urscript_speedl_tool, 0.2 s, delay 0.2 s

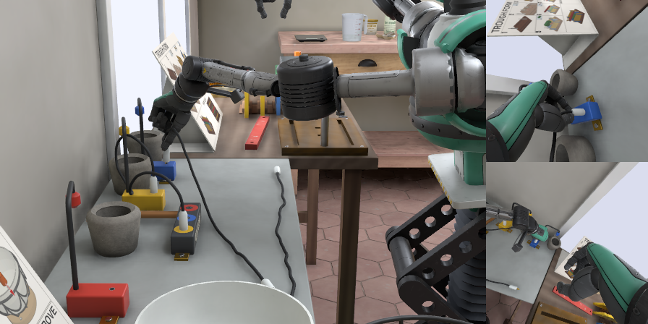R 68 125 1509, 0 100 0, -99 0 10, 15, tips 15 26 125, 15 69 126, 7 43 74, -10 40 66, -21 39 60. L -179 410 1424, -39 91 -11, 28 0 -96, 0, tips 15 -40 124, 16 -55 125, 7 -44 72, -10 -40 63, -21 -39 57. Base. Camera 1343, 0 30 95, 100 1 0

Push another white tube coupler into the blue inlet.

speedl(in_tool([0.000, 0.000, 0.000, 0.00, 0.00, 0.00]), a=5) # right
rq_move(215) # right
set_thumb([0.000, 0.000, 0.000]) # right
set_index([0.000, 0.000, 0.000]) # right
set_middle([0.000, 0.000, 0.000]) # right
set_ring([0.000, 0.000, 0.000]) # right
set_little([0.000, 0.000, 0.000]) # right
speedl(in_tool([0.006, 0.005, 0.015, 0.00, 0.00, 0.00]), a=5) # left
rq_move(255) # left
set_thumb([0.004, -0.018, -0.008]) # left
set_index([0.005, 0.017, -0.007]) # left
set_middle([0.000, -0.001, -0.009]) # left
set_ring([0.000, 0.000, -0.008]) # left
set_little([0.000, 0.002, -0.006]) # left
set_base([0.000, 0.000, 0.00])
